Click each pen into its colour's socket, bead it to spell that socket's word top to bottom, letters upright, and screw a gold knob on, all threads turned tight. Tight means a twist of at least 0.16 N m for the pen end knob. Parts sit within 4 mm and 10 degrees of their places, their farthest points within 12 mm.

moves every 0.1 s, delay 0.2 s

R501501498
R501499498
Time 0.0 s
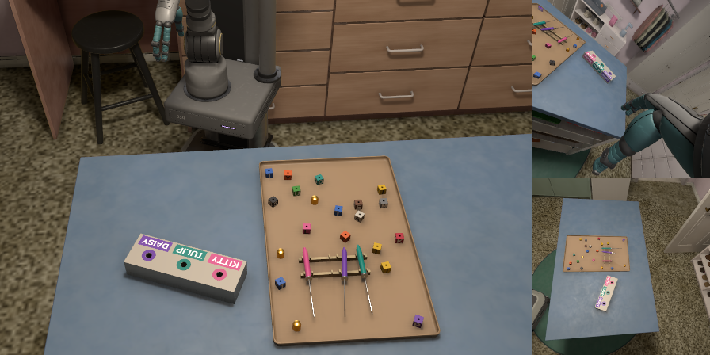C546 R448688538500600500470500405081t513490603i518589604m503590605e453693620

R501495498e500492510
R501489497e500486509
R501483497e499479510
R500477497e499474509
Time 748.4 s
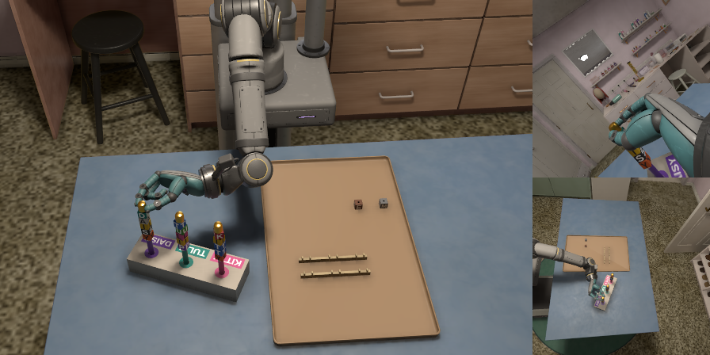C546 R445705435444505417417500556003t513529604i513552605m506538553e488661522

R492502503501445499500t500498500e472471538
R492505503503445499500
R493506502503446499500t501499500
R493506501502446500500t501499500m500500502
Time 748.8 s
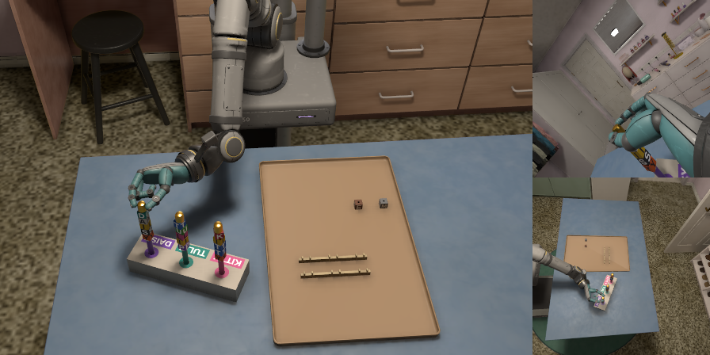C546 R444703435489503401401499511006t512526604i513554605m506537553e483651532

R493505499502446500500t501498500i500501500m500500505
R492505498502445500500m500499506
R492504497502444500500m499500506
R492505498502449500500t500504500i500496500m499500505
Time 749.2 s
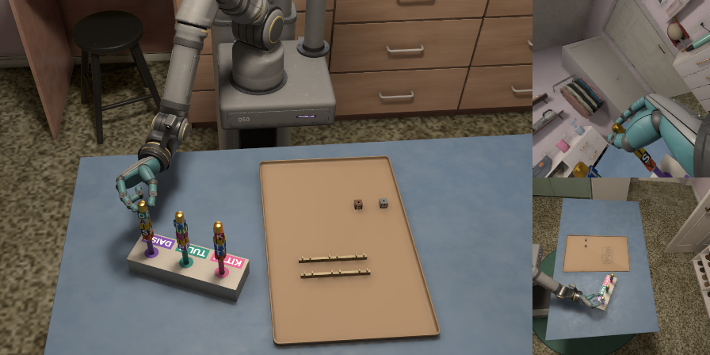C546 R444704434545503411411499455008t512525604i513554605m506537555e470651538

R494506499503458501500
R497506501502476501500i500496500
R500504502501496501500i500497499
R502501503500517500500t501505499i501493498m500500498
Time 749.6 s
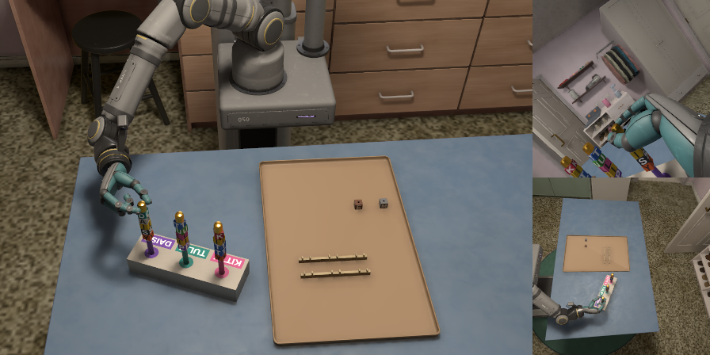C546 R444704434585504448448499414006t513526604i513553605m505536562e457664534

R504499504499536500500t501507498i502491497m500500497
R506500505500547500500
R508501506500552500500t501508497i501491497m500500497e543455515
R509502506501553500500t503509497
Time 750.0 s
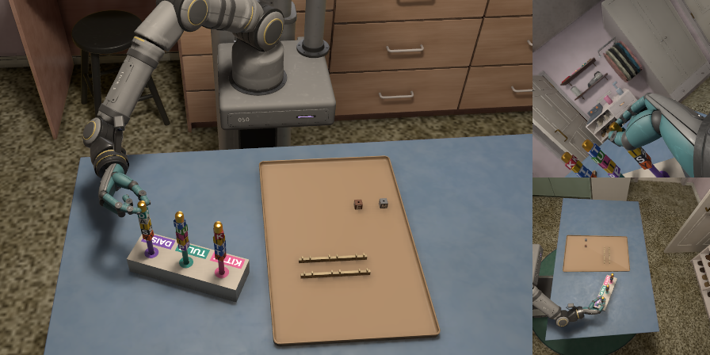C546 R443704434581504442442499418003t512528604i513551605m505536560e458662535

R509503505501553499500t504510497i501490497m500500497
R509503504501554499500
R509502502501556499500
R509502501501558500500t504509498m500500498
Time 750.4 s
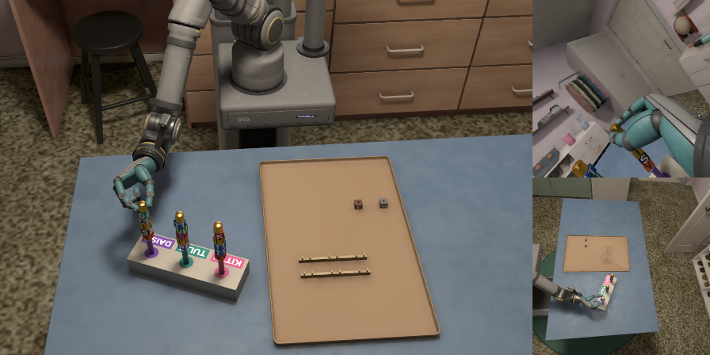C546 R444704435538504407407499462003t511528603i513551605m505536557e471650538

R510502500501558499500
R510503499501556499500
R509503499501546499500m500501498
R507503499501533499500
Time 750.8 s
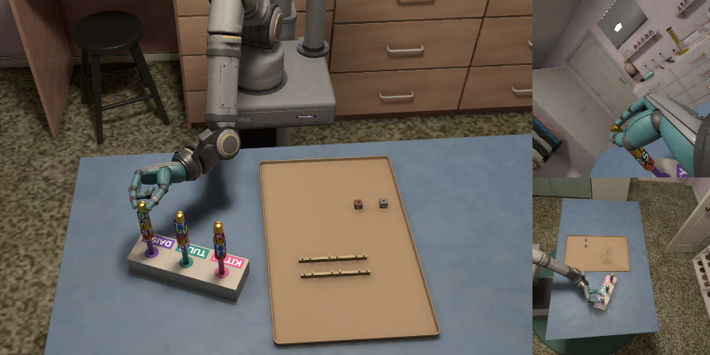C546 R444704435479504402402499521003t511528604i513551605m505536555e483652531

R503502501500515499500
R500502501500499499500t502507498i501492498
R497501502500481500500t500503499i500497499
R495500502500465500500t499500500i500501500
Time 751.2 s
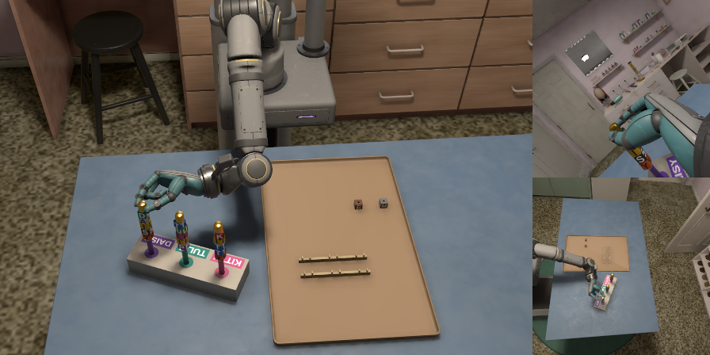C546 R445705435441505419419500559003t513528604i513551605m505537553e488662521

R493500503500452500500t499499500i500501500
R492501503500445500500t500498500i500501500
R492504503501443500500t501497500i500501500e468477536
R492506503502444499500t501497500i500502500
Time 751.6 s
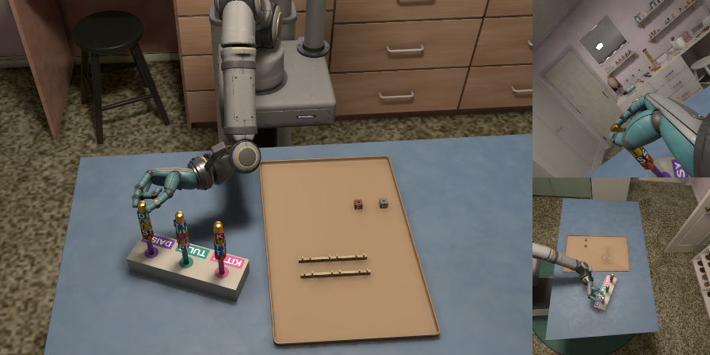C546 R445704435467504406406499533006t511527604i513553606m505537553e485654528

R493506502503446499500m500500501
R492505500503446500500t500498500i500502500m500500503
R492504499502446500500m500499504
R491504497501444501500m500498504
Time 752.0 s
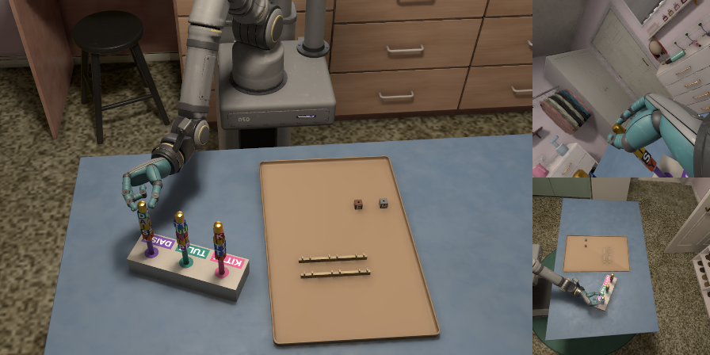C546 R444704435527503404404499473009t512524604i513555606m505537553e474650537

R492505497502446500500m500500505
R493506498502454501500m500500504
R495506499503466501500m500501503
R498505501502480501500m500500502
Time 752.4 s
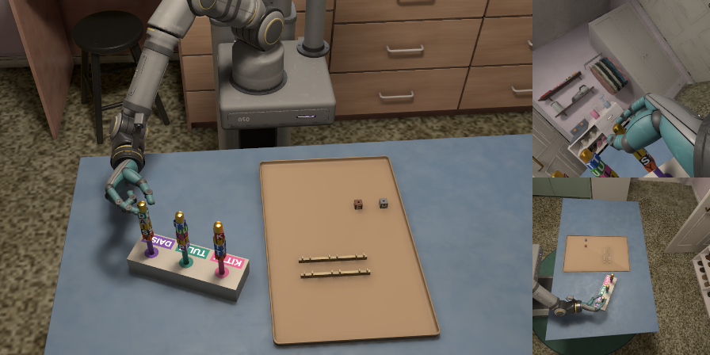C546 R444703434576504435435499424010t512523604i513556606m505536558e460659536

Rm500500502
hold
hold
hold
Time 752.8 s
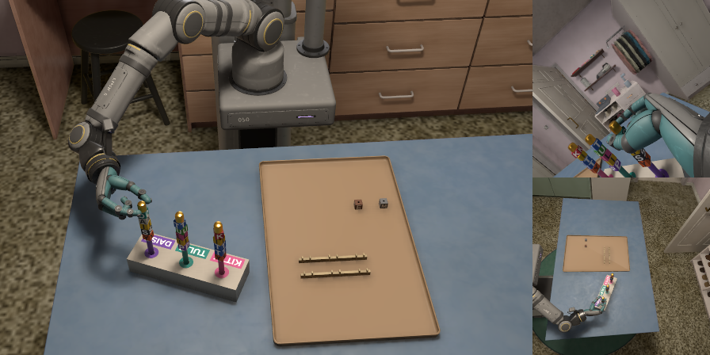C546 R443705435591506460460500408011t512523604i513556606m505536562e454670532

R499501499t501500500i500498499
R499500499500502500500t500504500i500494500
R500500499499507500500t500504500i500495500
R501500501499515500500t500504500i500496500
R503499503499529500500t500501500i500497499
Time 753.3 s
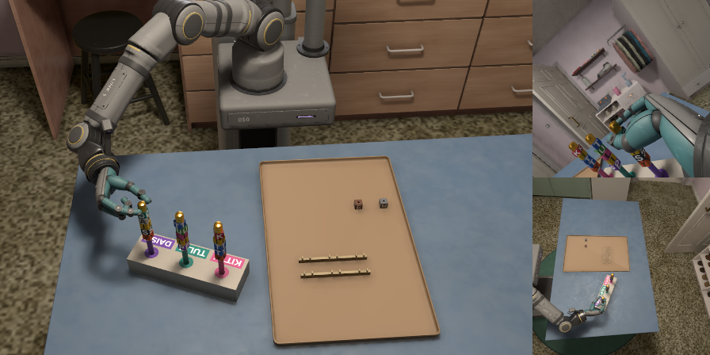C546 R443705435591506460460500409008t512525604i513554606m505536562e454670532

R505499505499542500500t501504499i501493498m500500498
R508500506500550500500t501508497i501490496m500500497e539449520
R509503506501553499500t502509497i501492497e545458512
R510504505502553499500t502510497i501492497m500500497
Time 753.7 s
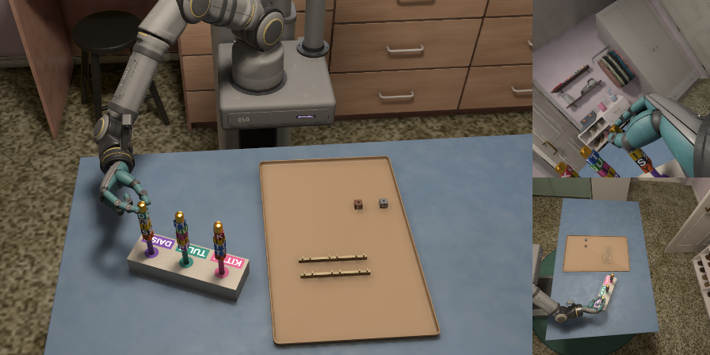C546 R443703434574504433433498426005t512526604i513550605m505536561e458661536

R509504504502553499500t503509497
R509503503501554499500t503508498m500500497
R509502501501557500500
R510503500501559500500
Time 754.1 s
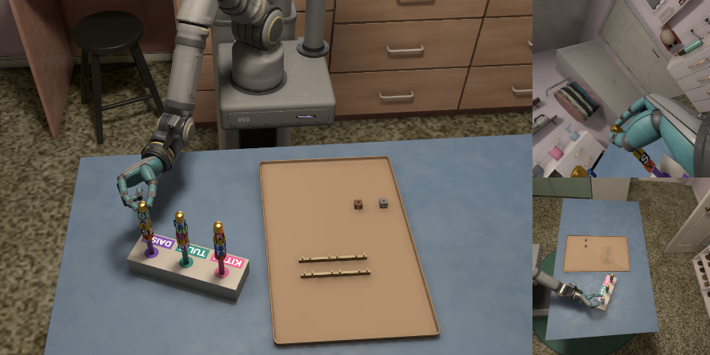C546 R444704435526504403403499474004t512528603i513551605m505536558e471650538

R510503499501558499500m500500497
R509504498501552498500
R507504499501541498500
R505503499501526499500
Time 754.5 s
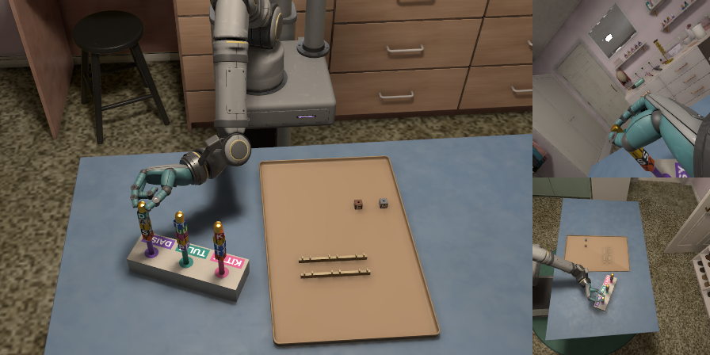C546 R444704435466504406406499534004t512527604i513550605m505537555e483653530

R502503500500509500500m500501499
R499502501499492500500t501505499i501495499
R496501502499474500500t499501500i500499500m500500501
R494500502500460500500t499499500i500501500m500499501
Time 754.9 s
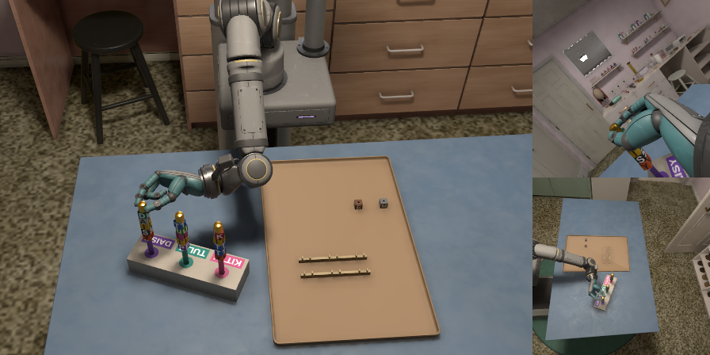C546 R445705435442505419419500558004t513528604i513551605m505537554e487662522

R493500502500449500500t499498500i500501500
R492502502501444500500t500498500i500501500e472470539
R492504503502443500500t500498500
R492506502502445500500t500499500i500501500
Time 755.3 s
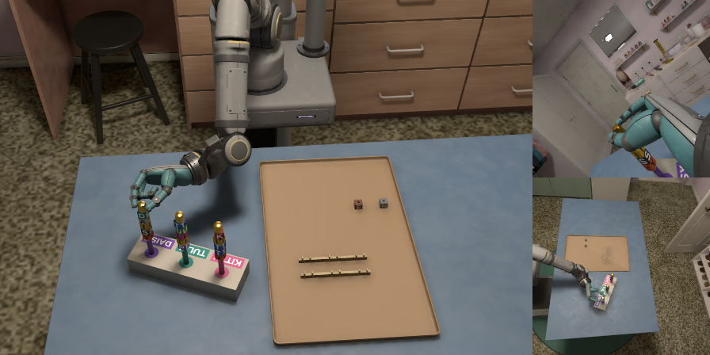C546 R445703434480503402402499520006t512526604i513553605m506536554e484653529

R493505501502446500500t500499500i500502500m500500502
R492505500502446500500t501499500i500502500m500500506
R492504498502445500500t501498500i500502500
R491504497502444500500t500499501i499499500
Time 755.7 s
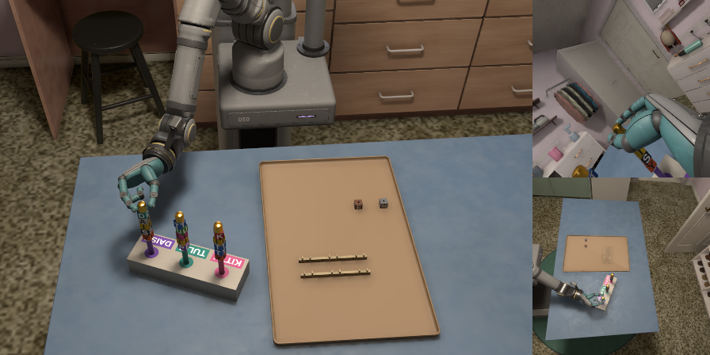C546 R444704434539503408408499461008t512524604i513554605m506536556e472650537

R492505497502449500500t500504500i500495500m500500503
R494506499503458501500
R497505501502476501500t500502499i500497499
R500504502501496501500t500506498i501495498m500501499
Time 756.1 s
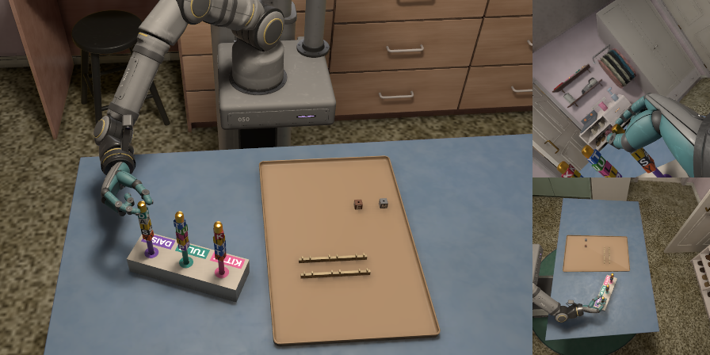C546 R444704434583504444444499417007t513525604i513553606m506536561e458661536

R502501503500518500500t501509498i502491497m500500497
R504499504499536500500t501509498i502490497
R506500505499547500500m500500497
R508501506500552500500t501509497m500500497
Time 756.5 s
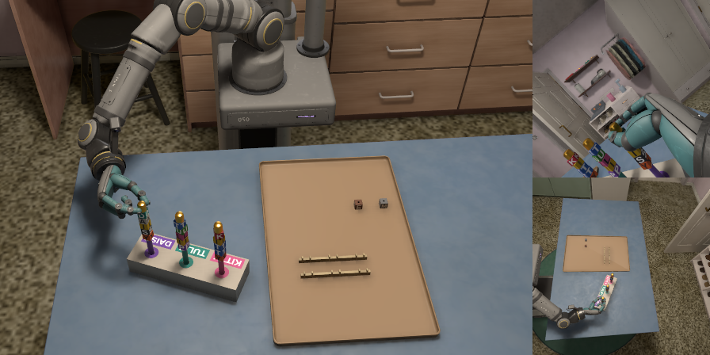C546 R443704434585505447447499415003t513528604i514551605m506537560e455666534

R509502506501553500500t503510497e547465506
R510502505502553499500m500500497
R509502503502553499500
R509502501501556499500
